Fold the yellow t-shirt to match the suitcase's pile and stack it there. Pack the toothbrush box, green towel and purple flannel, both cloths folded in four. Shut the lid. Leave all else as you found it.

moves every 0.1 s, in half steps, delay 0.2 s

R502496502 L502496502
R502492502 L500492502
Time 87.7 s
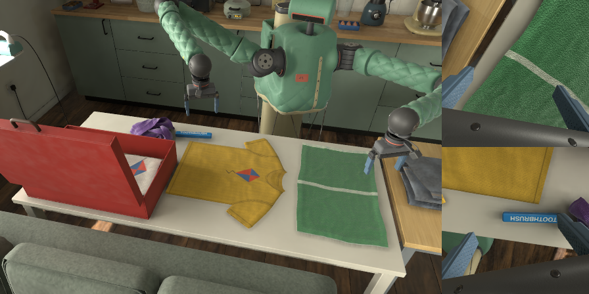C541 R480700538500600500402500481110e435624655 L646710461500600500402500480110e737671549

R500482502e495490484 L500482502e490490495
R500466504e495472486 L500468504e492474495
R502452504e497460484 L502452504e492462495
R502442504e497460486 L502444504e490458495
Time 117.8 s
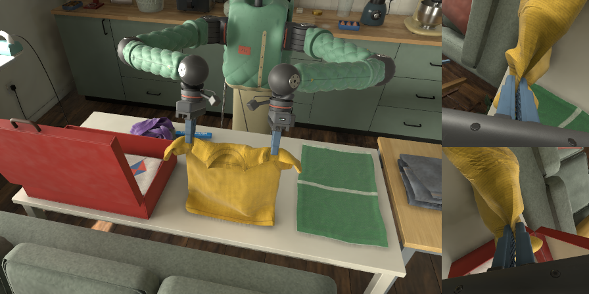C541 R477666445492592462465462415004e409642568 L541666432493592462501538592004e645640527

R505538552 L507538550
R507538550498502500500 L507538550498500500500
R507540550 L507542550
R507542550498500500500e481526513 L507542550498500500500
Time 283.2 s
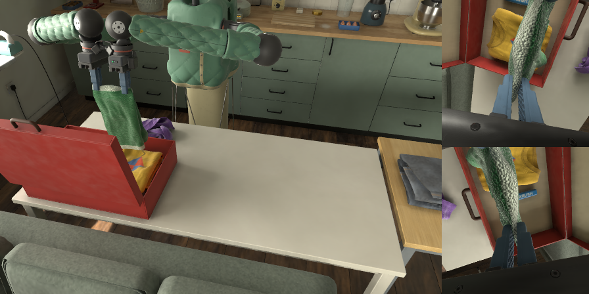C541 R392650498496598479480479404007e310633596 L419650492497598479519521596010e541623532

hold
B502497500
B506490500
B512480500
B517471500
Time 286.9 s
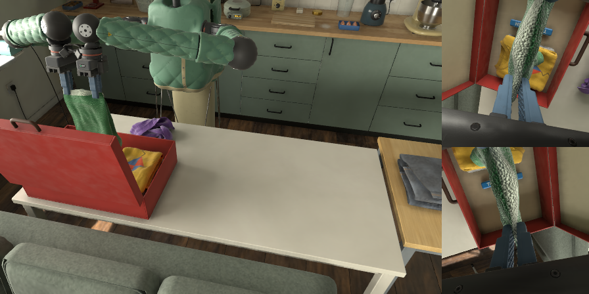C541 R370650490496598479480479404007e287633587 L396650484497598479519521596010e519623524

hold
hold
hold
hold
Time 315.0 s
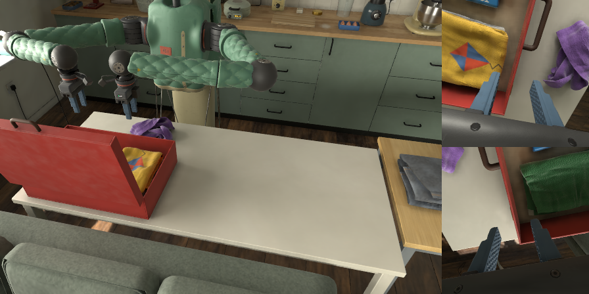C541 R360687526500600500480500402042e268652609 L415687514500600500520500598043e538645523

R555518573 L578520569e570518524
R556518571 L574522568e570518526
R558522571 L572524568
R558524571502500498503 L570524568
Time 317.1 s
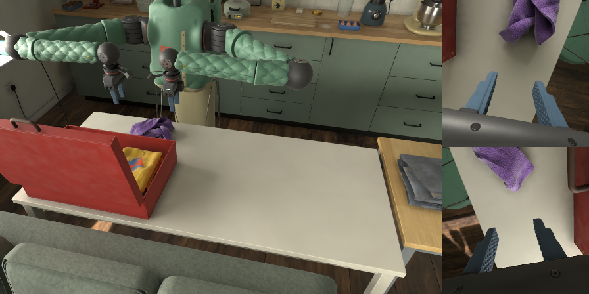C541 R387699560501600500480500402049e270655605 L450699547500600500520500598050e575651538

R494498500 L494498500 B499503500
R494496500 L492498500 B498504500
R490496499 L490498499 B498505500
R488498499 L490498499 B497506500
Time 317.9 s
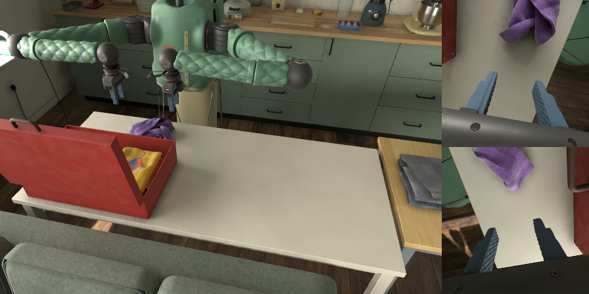C541 R386699560501600500480500402049e271655609 L449699547500600500520500598050e574651536

R480498495 L480498497 B495511500
R478496495 L476498497 B495512500
R478496495 L476498495 B495512500
R474498496 L474498496e471500486 B494513500
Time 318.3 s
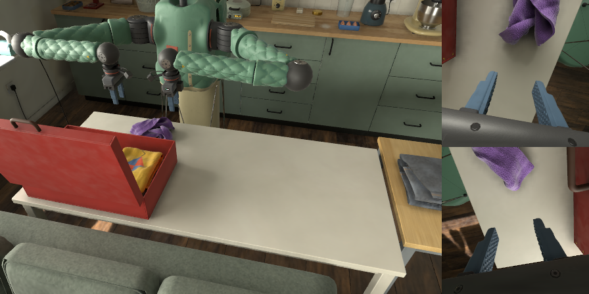C541 R386699560501600500480500402049e274656614 L449699547501600500520500598050e574651535

R474498496 L474496496e469500486 B494513500
R474496496 L472496496e471498486 B494514500
R472496496 L472498496e469502486 B494514500
R470498496 L472498494 B493515500
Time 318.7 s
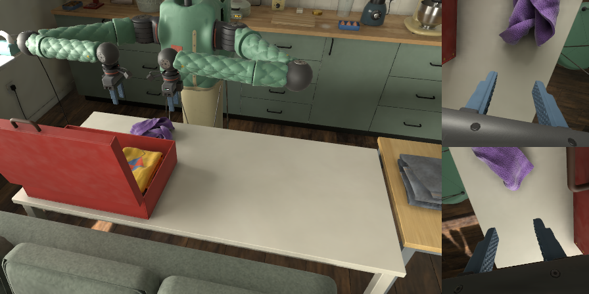C541 R386699560501600500480500402049e277656621 L449699547501600500520500598050e574650533

R472496494 L472498494 B493515500
R472496494 L470498496 B493516500
R468498494 L468498494 B493516500
R470498494 L470498494 B493516501
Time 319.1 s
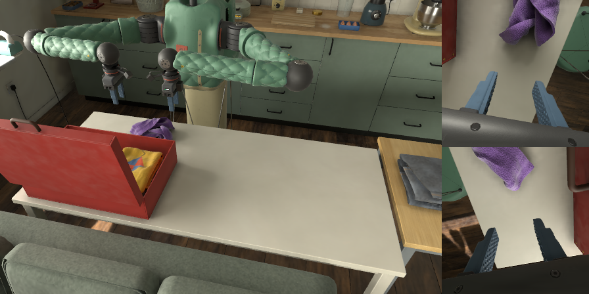C541 R386699560501600500480500402049e281657627 L449699547501600500520500598050e574650532

R468496494e493500518 L468498494 B493516501
R468496494e493498520 L468496494 B493516500
R468496494 L468496494 B492516499
R470498496 L470500496e465504490 B493516500
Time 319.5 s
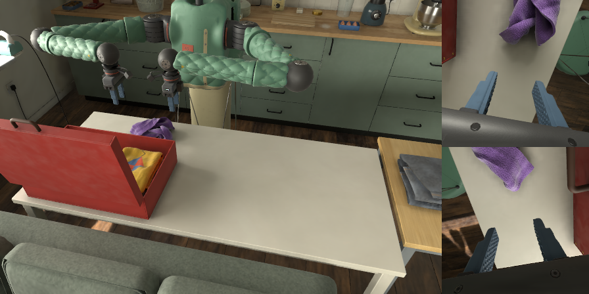C541 R386699559501600500480501402049e286657634 L449699547501600500520500598050e574650531

R470492494 L468494494 B493516500
R472498494 L472498494 B493515500
R472498494 L472500494 B493515500
R470498496 L470496496 B493515500
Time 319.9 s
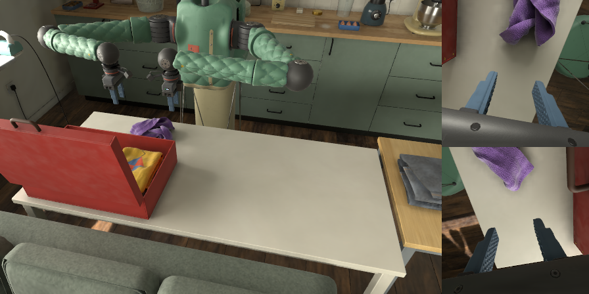C541 R387699560501600500480500402049e291657641 L449699547501600500520500598050e574649530

R472496496 L472496496 B494514500
R474496496 L474498496 B494514500
R476496495 L476498495 B494513500
R476498495 L478498495 B494512500
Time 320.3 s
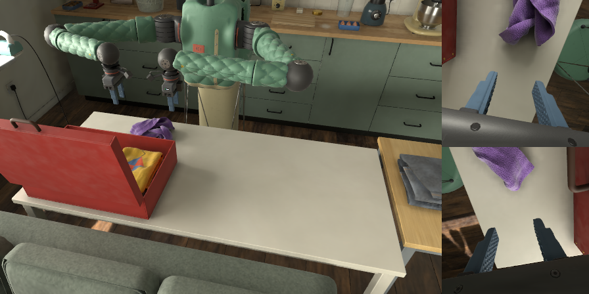C541 R386699560501600500480500402049e297658647 L449699547501600500520500598050e574649530

R476498495 L478496495 B495512500
R480498497 L478496497 B495512500
R484496497 L480498497 B495510500
R482496497 L482498497 B496509500
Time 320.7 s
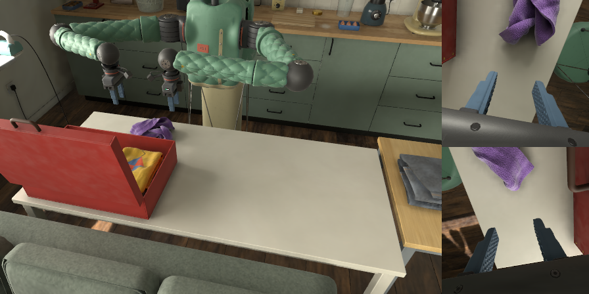C541 R386699560501600500480500402049e301658652 L450699547501600500520500598050e574649531

R484496497 L486496499 B497508500
R486498497 L486496499 B497508500
R490496499 L488498499 B497507500
R492494500 L492498498 B497506500
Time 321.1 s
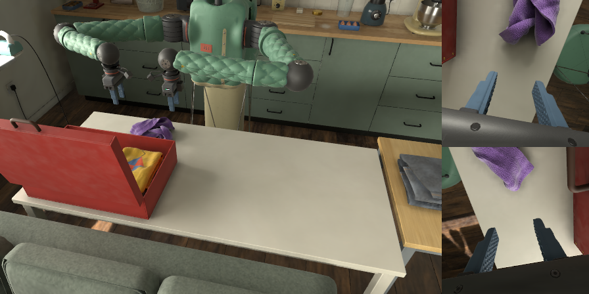C541 R386699560501600500480500402049e305659655 L450699547501600500520500598050e574649531

R494496500 L494496498 B498504500
R494498500 L494496500 B498504500
hold
R500496500 L500498502
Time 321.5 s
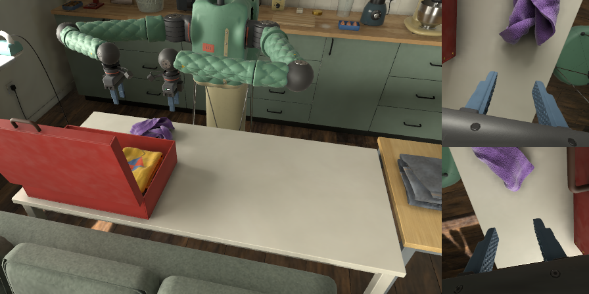C541 R387699560501600500480500402049e307659657 L450699547500600500520500598050e574650531

hold
hold
hold
hold
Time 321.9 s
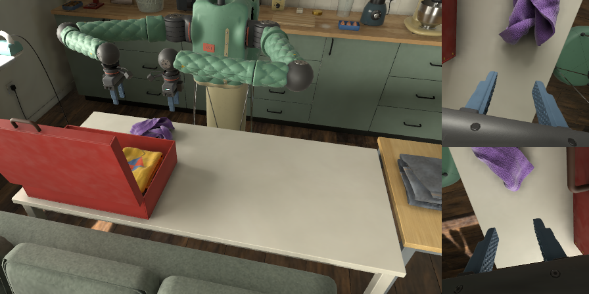C541 R386699560501600500480500402049e308659657 L450699547501600500520500598050e574650531

R506504498e503492488 L502504506500498504500
R510514493500502500497e505498482 L501512510500496508500
R513524489502504500500 L499522514501494514500
R517534485502504500500 L499532518501494520497
R521538479502504500497 L497534520501490524500
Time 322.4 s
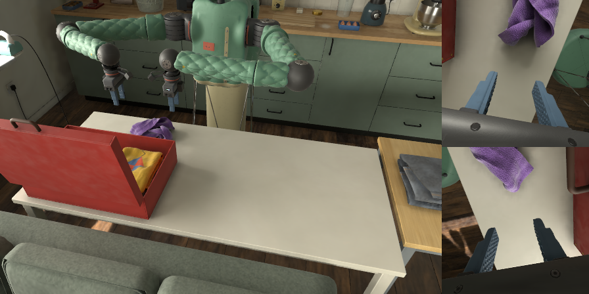C541 R387700559501600500480500402049e308657656 L449700548498600500518500598050e575650531

R523544477502506500497 L498540526502490526500
R523546477502506500500 L498542526502490526500
R523548477504506500497 L496544528502490528500
R525548476504506500500 L496544528502488528500
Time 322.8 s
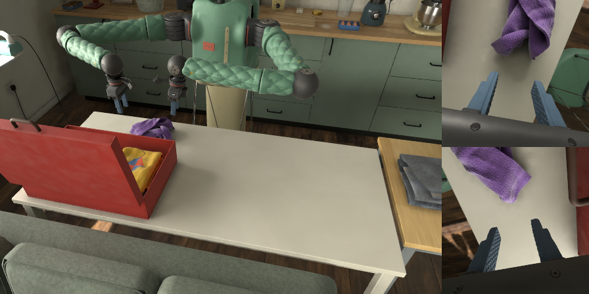C541 R391709554501600502476502403043e310661650 L448708552482598500512502599047e582660532

R525548476502506500500e515516457 L496542526502488528497
R523546477502506500500 L498542526502490528500e539566518
R523544477502506500496e517522459 L498542526502490528500e537564520
R523540481502504500500e518526461 L497536524502490526500
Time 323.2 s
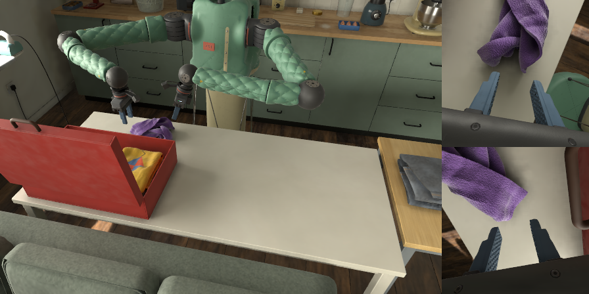C541 R395720549502600505472505404040e313665642 L447718557463593499503502600044e591674534

R519540483502504500500 L497536524503492522500
R513524485500504500500 L499522514501494516500
R509518491 L499516512501496512500
R506508498500502500500
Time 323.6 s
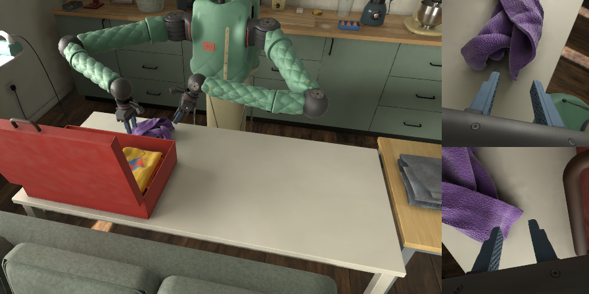C541 R399729544502600507468507405036e315668636 L446727562447585497496501600044e598686538

L502500504500498502500
L502498502
hold
hold
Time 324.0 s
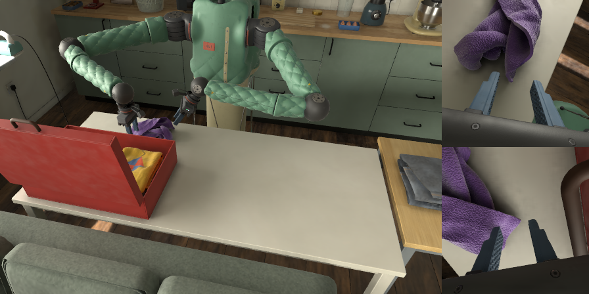C541 R401732543502600507467507406036e316670634 L446729564443582496494500600044e600690540

hold
hold
L504498500
hold
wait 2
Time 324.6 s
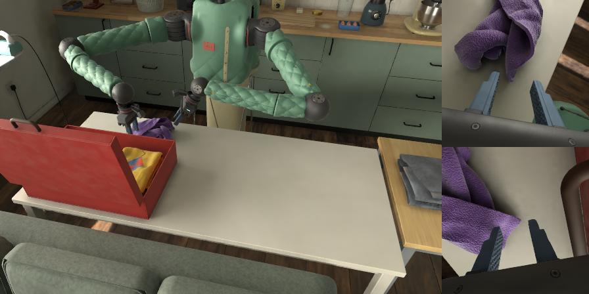C541 R401732543502600507467507406036e316670634 L446729563443582496493500600044e600690540

R502500502 L498500502
R502504502 L496506502
R502508502 L492512500
R502510502 L488516501
R502512502 L484520501
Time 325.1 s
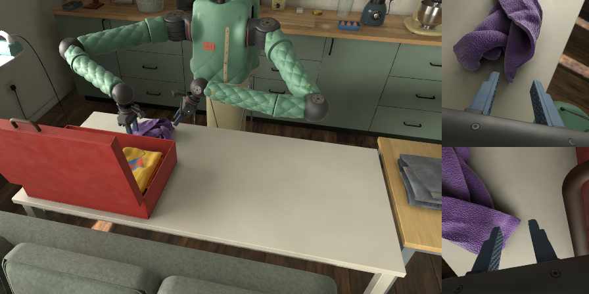C541 R401733543502600507467507406036e316670634 L445731563443582496493500600044e600691540

R502514502 L482522501
R502514502 L484520501
R502512502 L486518499
R502508502 L490514501
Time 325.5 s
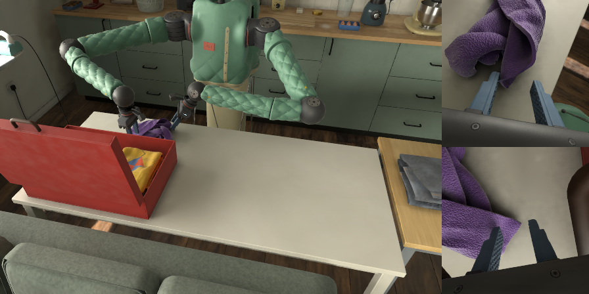C541 R401737543502600507467507406036e316671634 L442735563443582496493500600044e596694540

R502504502 L494508502
L498502502
R502498502
L502498502500500500491
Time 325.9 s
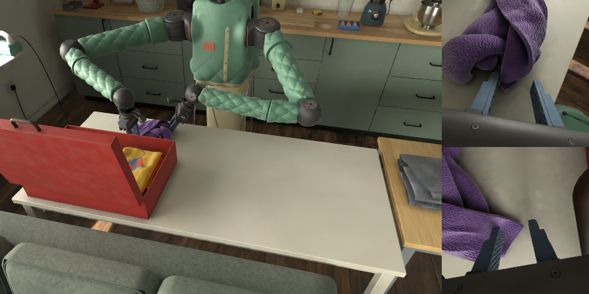C541 R401739543502600507467507406036e317672634 L439738563443582496493500600044e594697540

hold
hold
L502496500500500500493
hold
L502498502
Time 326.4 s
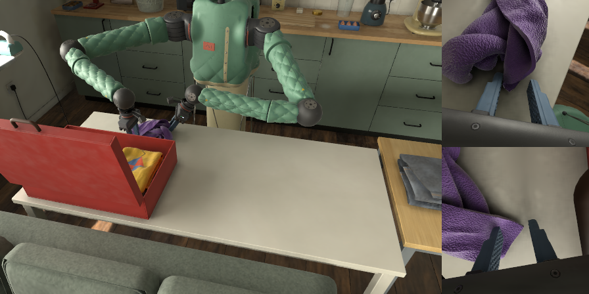C541 R401739543502600507467507406036e317672634 L439739563443582496493500600035e594697540

L502498502500500500491
hold
L502496502498500500495
hold
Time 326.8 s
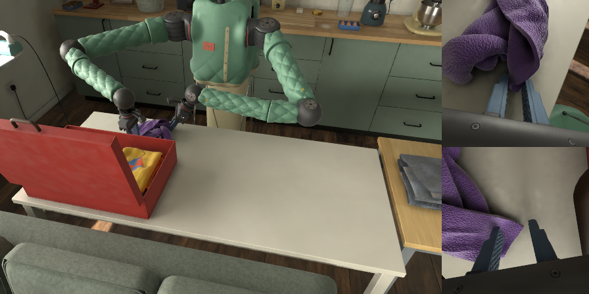C541 R401739543502600507467507406036e317672634 L439739563443582496493500600019e594697540

hold
hold
L500498502500500500494
hold
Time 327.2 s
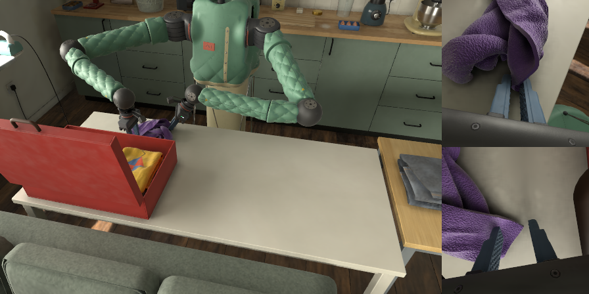C541 R401739543502600507467507406036e317672634 L439738563443582496493500600014e594697540

L502498502500500500497
hold
hold
hold
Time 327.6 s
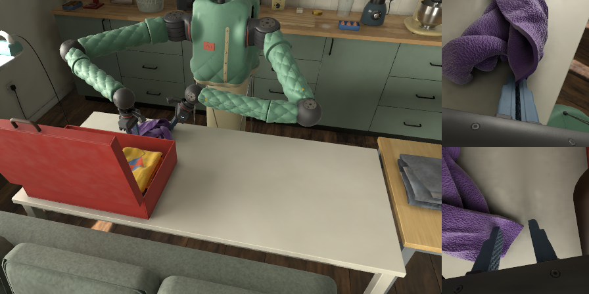C541 R401739543502600507467507406036e317672634 L439739563443582496493500600003e593697540

L502498502500500500497
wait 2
R502502502
R502510502
R502514502
R502508502
R502500502
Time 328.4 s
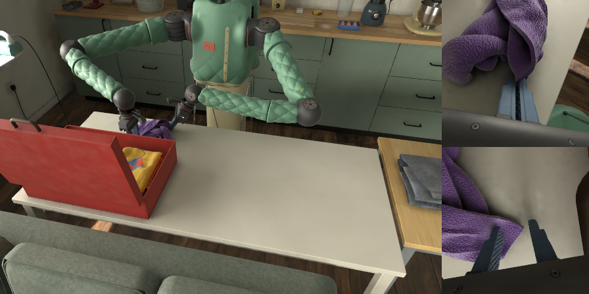C541 R401740543502600507467507406036e317673634 L439739563443582496493500600003e593697540

hold
hold
R502500502500500500500
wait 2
R502500504500500500496
hold
R504500506502500500492
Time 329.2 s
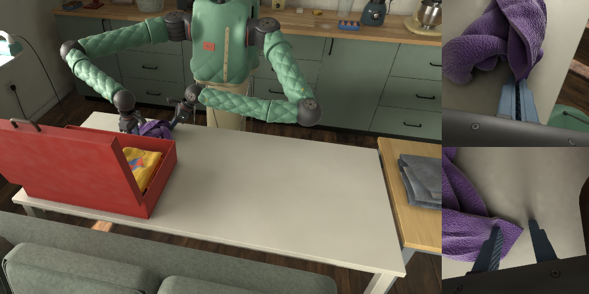C541 R401741543503600507467508406036e317673634 L439739563443582496493500600003e593697540

R504500508
R504500508504500498494
hold
R504502506504500498497
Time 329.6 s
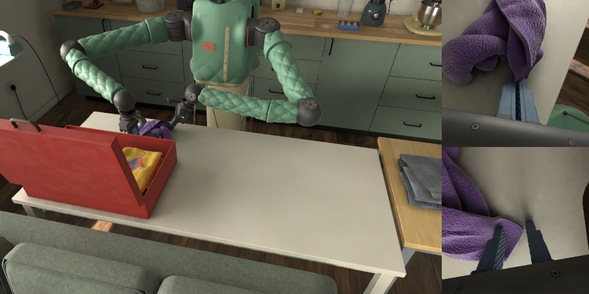C541 R401741544503600508467509406028e317673634 L439739563443582496493500600003e593697540

R504502508504500500500
R504500508506500500495
R504500508508500498500
R504502508510500495497
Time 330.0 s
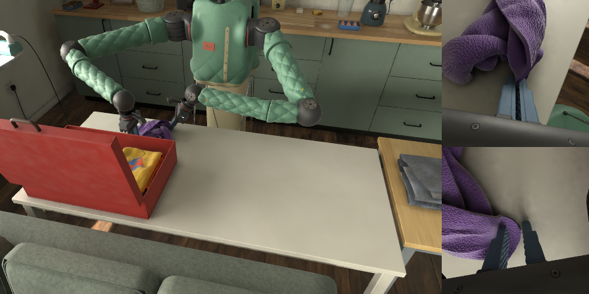C541 R401741545504599511467512406020e317674634 L439739563443582496493500600003e593697540

R502502508512500495500
R504500508512500495496
R505502510514500495500
R502502508514500497497
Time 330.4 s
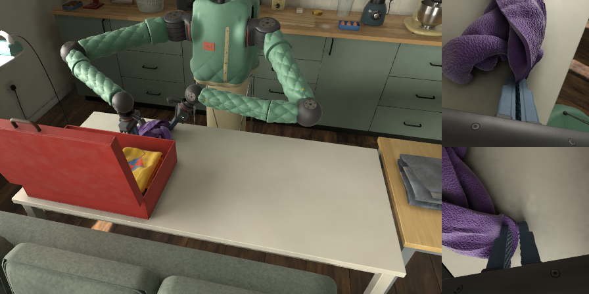C541 R401741546507598517467519407012e317674633 L439739563443582496493500600003e593697540

hold
hold
R500504502506500500500
R500504502506500500497
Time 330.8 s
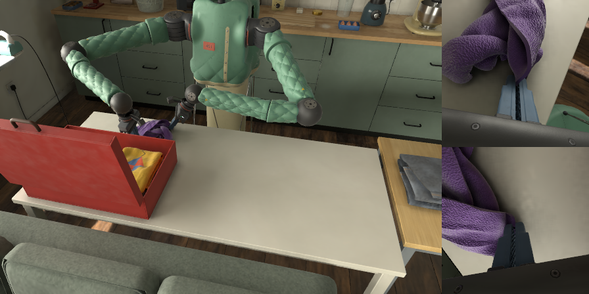C541 R402740547509597522468524408003e318674632 L439739563443582496493500600003e593697540

R500502502
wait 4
R502492502 L502488500
R500478502 L504476498e502480494
R502456500 L506458498
R502438502 L508446498500502500500
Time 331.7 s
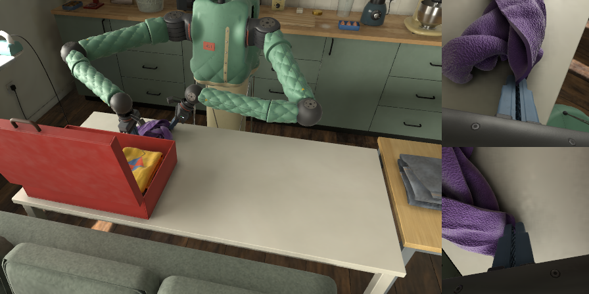C541 R402740547509597523468524408003e318674632 L439738563443582496493500600003e593697540

R502424504494498496500 L512432495500504494500
R500420504488498493500 L515426491501506488500
R498422508483500491500e486478529 L517422489501506484500
R501422510481498491500e484476533 L521422487501506482500
